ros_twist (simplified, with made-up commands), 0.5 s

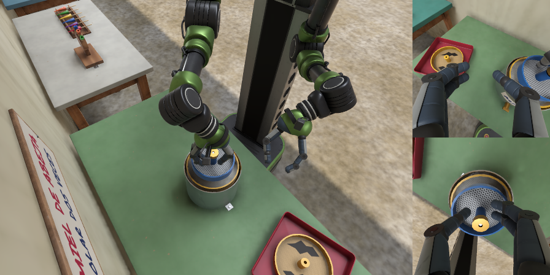R 584 198 226, -1 0 -100, 58 -82 0, 36, tips 0 -27 146, 12 25 146, -12 25 147. L 478 355 253, 74 19 -64, 25 -97 1, 42, tips 0 30 146, 12 -29 147, -12 -29 147. Base. Camera 872 429 840, -45 -39 -81, -66 75 0

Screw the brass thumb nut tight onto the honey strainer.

right_twist: {linear: {x: -0.046, y: -0.049, z: -0.001}, angular: {x: 0.00, y: 0.00, z: 0.55}}
right_gripper: {position: 0.035}
right_thumb: {thumb_x: 0.000, thumb_y: -0.002, thumb_z: 0.000}
right_index: {index_x: 0.000, index_y: 0.000, index_z: 0.000}
right_middle: {middle_x: 0.000, middle_y: 0.000, middle_z: 0.000}
left_twist: {linear: {x: -0.001, y: -0.001, z: 0.001}, angular: {x: 0.00, y: 0.00, z: 0.00}}
left_gripper: {position: 0.042}
left_thumb: {thumb_x: 0.000, thumb_y: 0.000, thumb_z: 0.000}
left_index: {index_x: 0.000, index_y: 0.000, index_z: 0.000}
left_middle: {middle_x: 0.000, middle_y: 0.000, middle_z: 0.000}
cmd_vel: {linear: {x: 0.001, y: 0.000}, angular: {z: -0.002}}
